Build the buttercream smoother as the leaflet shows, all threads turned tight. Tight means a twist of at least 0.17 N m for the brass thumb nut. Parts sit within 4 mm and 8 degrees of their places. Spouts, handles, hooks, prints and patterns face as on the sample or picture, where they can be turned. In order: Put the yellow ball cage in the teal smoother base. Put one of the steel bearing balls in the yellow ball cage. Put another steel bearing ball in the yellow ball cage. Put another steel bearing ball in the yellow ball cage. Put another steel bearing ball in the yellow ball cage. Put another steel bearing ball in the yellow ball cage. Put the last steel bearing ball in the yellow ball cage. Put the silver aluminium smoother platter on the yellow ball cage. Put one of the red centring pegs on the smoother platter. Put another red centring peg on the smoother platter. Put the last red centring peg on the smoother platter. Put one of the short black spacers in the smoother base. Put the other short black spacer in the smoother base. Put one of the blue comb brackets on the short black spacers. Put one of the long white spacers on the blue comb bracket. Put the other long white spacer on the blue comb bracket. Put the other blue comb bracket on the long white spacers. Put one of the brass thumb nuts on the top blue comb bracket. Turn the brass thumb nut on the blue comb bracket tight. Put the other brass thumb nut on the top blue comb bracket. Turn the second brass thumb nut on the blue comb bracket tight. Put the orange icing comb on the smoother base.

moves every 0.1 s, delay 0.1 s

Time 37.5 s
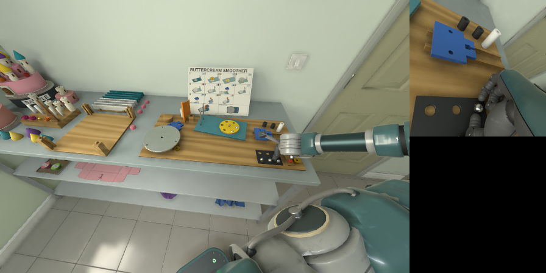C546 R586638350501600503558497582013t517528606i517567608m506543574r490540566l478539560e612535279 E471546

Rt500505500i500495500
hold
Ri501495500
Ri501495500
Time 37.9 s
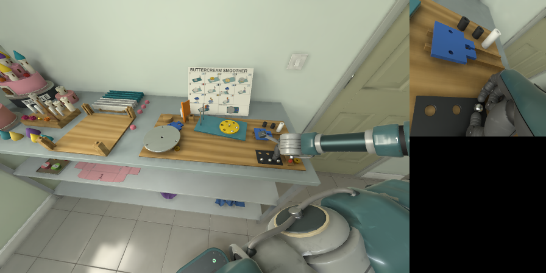C546 R586638350501600503558497582008t517531606i518563608m506543574r490540566l478539560e612535279 E471546

Ri501495500
Rt500502500i500495500
Rt501498500i500499500
Rt501501499i500498499m500500499r500500499l501501499
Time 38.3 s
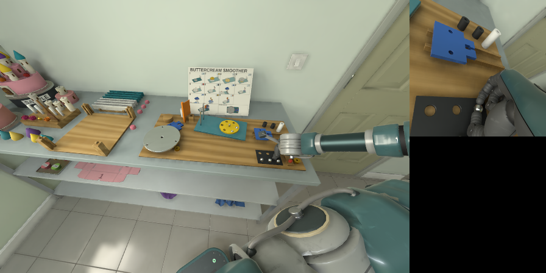C546 R586638350501600503558497582004t517533606i519559608m506543574r490540566l478539560e612535279 E471546

Rt501502498i501498498m500500497r500500497l501500497
Rt500504499i500497499l501500497
R499496499i500496499m500500497r500500497
R499489500m500500497r500500497l500500497
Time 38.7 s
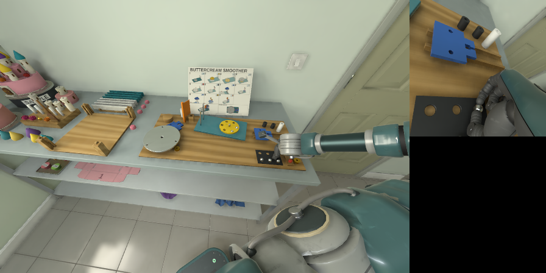C546 R586638350501600503558497582003t518533605i519558607m506544572r490540563l479539557e612535279 E471546

R493482507499499499500t500503499m500500497r500500497
R483478519499497499500m500500497r500500497l500501498
R472482532500494500500
R466488541500492500500m500500497r500501498l500501498
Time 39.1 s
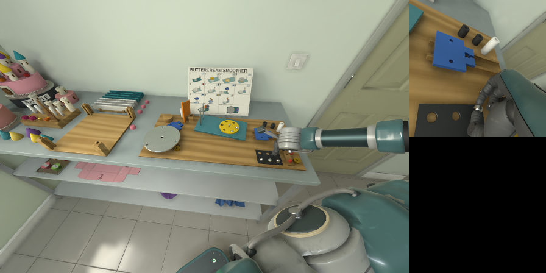C546 R583632353501600502556498583003t518533606i518558608m506544568r490540560l479539554e611535280 E471546

R463494545500492500500
R461495546500492500500
R461495546501491500500m500501499r499501499l500501499
R461495545501491500500
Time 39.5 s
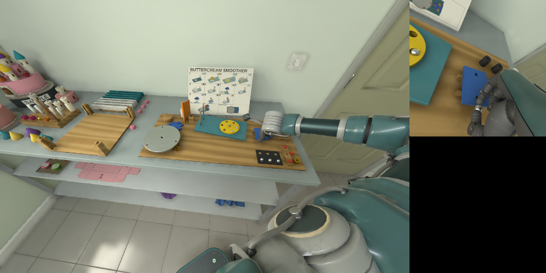C546 R570629371501600502547498588003t518533606i518558608m506544565r491541558l479540552e610549290 E471546

R462495545501491500500
R461495545501491500500e472543532
R463498544501492500500e467535533
R465502541501492500500e465529531
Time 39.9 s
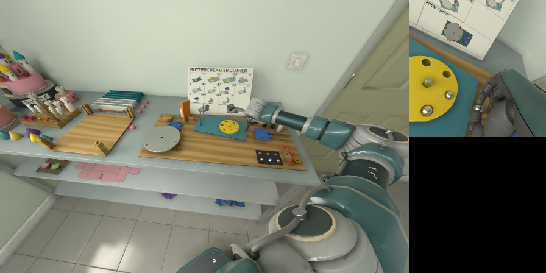C546 R554627389501600502536498593003t518533606i518558608m506545564r490541557l478541552e601569302 E471546

R473507531500494500500e470524523
R484511518501496500500
R494511506
R499506500
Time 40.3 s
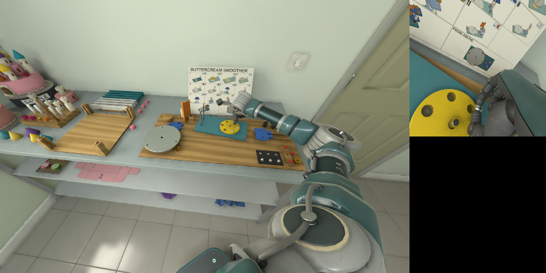C546 R543630402501600502527498596003t518534606i518558608m506545564r490541557l478541552e590578312 E471546

hold
Ri501495497r500501500
hold
hold
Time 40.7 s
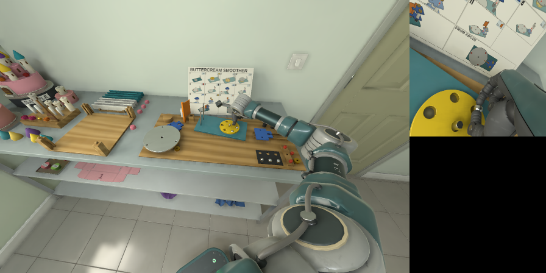C546 R543631403500600503527497596003t518533606i518558608m506545564r490542557l478541552e589579312 E471546

R499502499
R499505499
hold
hold
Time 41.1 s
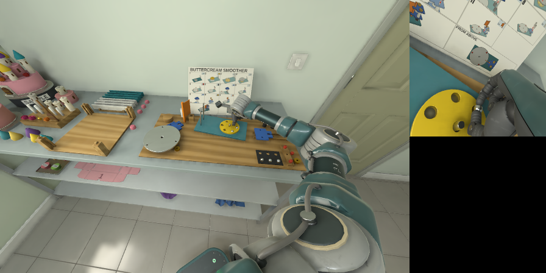C546 R543633403500600503527497596003t518533606i518558608m506545564r490542557l478541552e589579312 E471546

hold
Rt500502499i501496498
Rt500501500i500499500
Rt500499500i500501500
Rt500498500
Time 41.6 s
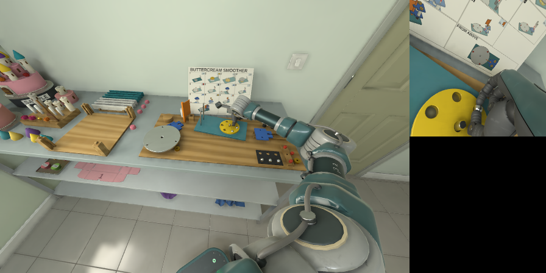C546 R543633403500600503527497596003t518533606i518558608m506545564r490542557l478541552e589579312 E471546

Rt500498500i500502499
Rt500497501i500503500
Rt500494501i499507500m500500502r500499502l500499501
Rt500495501m500499505r500498503l500500503
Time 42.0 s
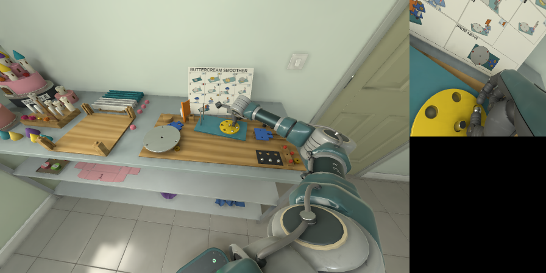C546 R543633403500600503527497596007t518531607i518561608m506545564r490542557l478541552e589579312 E471546

Rt500497500m500499507r500497504l500499504
Rt500499499m500500506r500498503l500499502
R500499498m500500504r500500502l501498503
R500493498m500500503r500500502l501499503
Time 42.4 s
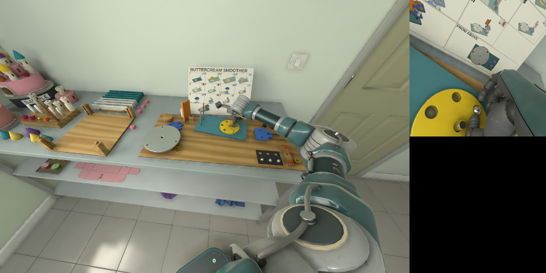C546 R543633403500600503527497596014t518526607i517566608m506544571r490539562l478540555e589579312 E471546

R501487494500499500500t500501500r500500502l501499503
R506482482500496500500r500500502
R512484467500492500500l500500501
R518489454500489500500r500501501
